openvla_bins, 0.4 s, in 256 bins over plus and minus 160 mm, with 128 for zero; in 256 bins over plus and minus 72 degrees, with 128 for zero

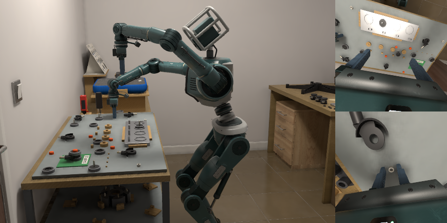R -342 28 2230, 1 97 24, 10 24 -97, 31. L -231 -209 1771, 2 97 24, 10 24 -97, 110. Base. Camera 585, -2 -97 -24

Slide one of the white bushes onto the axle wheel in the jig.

128 128 128 128 128 128 1 128 128 128 128 128 128 255 128 128 128
